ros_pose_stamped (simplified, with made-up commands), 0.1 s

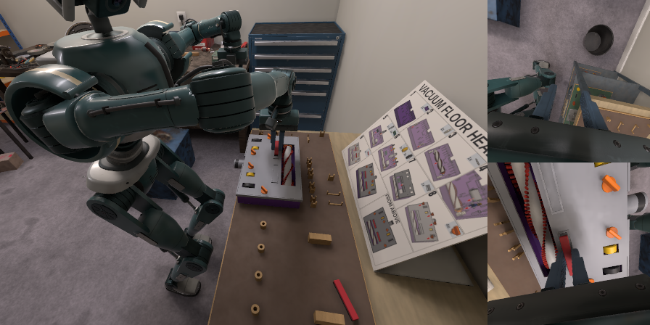R 444 42 76, 0 0 -100, -100 1 0, 11. L 260 346 165, 0 1 -100, 100 0 0, 40. Base. Camera 430 -528 507, -13 74 -66, 99 14 -4
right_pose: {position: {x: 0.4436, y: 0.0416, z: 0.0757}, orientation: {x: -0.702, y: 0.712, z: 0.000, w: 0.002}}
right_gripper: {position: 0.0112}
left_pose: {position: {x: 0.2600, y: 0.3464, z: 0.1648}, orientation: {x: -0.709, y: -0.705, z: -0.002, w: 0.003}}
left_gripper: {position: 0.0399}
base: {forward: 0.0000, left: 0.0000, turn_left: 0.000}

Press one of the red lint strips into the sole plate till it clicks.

right_pose: {position: {x: 0.4439, y: 0.0410, z: 0.0752}, orientation: {x: -0.703, y: 0.712, z: 0.000, w: 0.002}}
right_gripper: {position: 0.0000}
base: {forward: -0.0001, left: 0.0001, turn_left: 0.000}
